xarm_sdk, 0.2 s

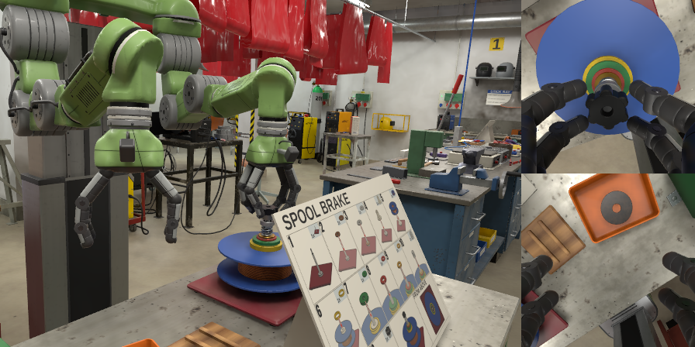R 565 -297 1050, 8 -5 -100, -58 -81 0, 96, tips 18 -56 146, 18 56 147, -18 56 147, -18 -56 146. L 566 30 1029, 0 0 -100, -43 -90 -1, 36, tips 19 25 147, 18 -27 146, -18 -26 146, -18 26 146. Base. Camera 1067 -647 1254, -60 78 -18, 78 62 5
right.set_servo_cartesian([565.2, -297.3, 1050.4, -179.9, -5.3, -35.6])
right.set_gripper_position(644)
right.move_thumb(18.4, -56.0, 146.5)
right.move_index(18.4, 55.6, 146.6)
right.move_middle(-18.4, 55.8, 146.6)
right.move_ring(-18.4, -56.3, 146.2)
left.set_servo_cartesian([565.9, 29.7, 1029.3, -179.7, 0.0, -25.5])
left.set_gripper_position(243)
left.move_thumb(18.9, 25.5, 146.6)
left.move_index(18.4, -26.6, 146.3)
left.move_middle(-18.4, -25.8, 146.2)
left.move_ring(-18.4, 26.3, 146.4)
base.move(0.0, 0.0, 0.0)

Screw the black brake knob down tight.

right.set_gripper_position(646)
right.move_thumb(18.4, -56.1, 146.5)
right.move_index(18.4, 55.9, 146.6)
right.move_middle(-18.4, 56.2, 146.0)
right.move_ring(-18.4, -56.4, 146.2)
left.set_servo_cartesian([566.1, 29.7, 1029.5, -180.1, -0.1, 1.5])
left.set_gripper_position(238)
left.move_thumb(18.9, 25.4, 146.7)
left.move_index(18.4, -25.6, 146.2)
left.move_middle(-18.4, -25.6, 146.1)
left.move_ring(-18.4, 27.1, 146.4)
base.move(-0.1, 0.1, 0.0)
